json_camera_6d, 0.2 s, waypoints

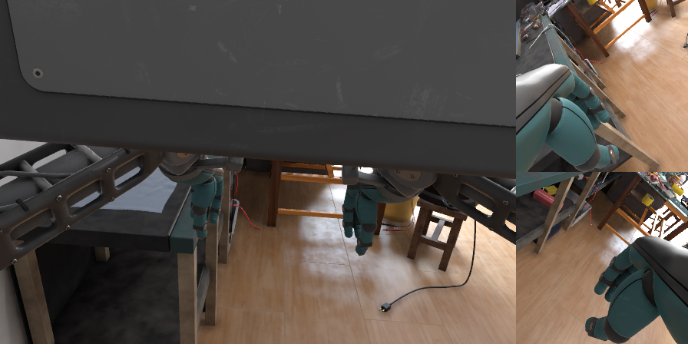R 157 105 622, -6 91 42, -6 -42 91, 30, tips 15 25 124, 21 70 125, 4 69 125, -12 71 122. L -83 82 628, -6 91 42, -17 41 -90, 30, tips 15 -25 124, 21 -70 126, 4 -69 125, -12 -71 122. Base. Camera 1097, 6 -91 -42
{"right": {"position": [0.157, 0.105, 0.622], "rotation": [-0.996, -0.024, -0.081, -0.064, -0.420, 0.905], "gripper": 0.030, "thumb": [0.015, 0.025, 0.124], "index": [0.021, 0.070, 0.125], "middle": [0.004, 0.069, 0.125], "ring": [-0.012, 0.071, 0.122]}, "left": {"position": [-0.083, 0.082, 0.628], "rotation": [0.984, 0.123, -0.130, -0.169, 0.407, -0.898], "gripper": 0.030, "thumb": [0.015, -0.025, 0.124], "index": [0.021, -0.070, 0.126], "middle": [0.004, -0.069, 0.125], "ring": [-0.012, -0.071, 0.122]}, "base": [0.000, 0.000, 0.000]}

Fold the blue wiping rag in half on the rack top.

{"right": {"position": [0.157, 0.105, 0.622], "rotation": [-0.996, -0.024, -0.081, -0.063, -0.420, 0.905], "gripper": 0.031, "thumb": [0.015, 0.024, 0.124], "index": [0.021, 0.070, 0.126], "middle": [0.004, 0.069, 0.125], "ring": [-0.012, 0.071, 0.122]}, "left": {"position": [-0.084, 0.082, 0.628], "rotation": [0.984, 0.123, -0.130, -0.169, 0.407, -0.898], "gripper": 0.031, "thumb": [0.015, -0.024, 0.124], "index": [0.021, -0.070, 0.126], "middle": [0.004, -0.069, 0.125], "ring": [-0.013, -0.071, 0.122]}, "base": [0.001, 0.000, 0.003]}
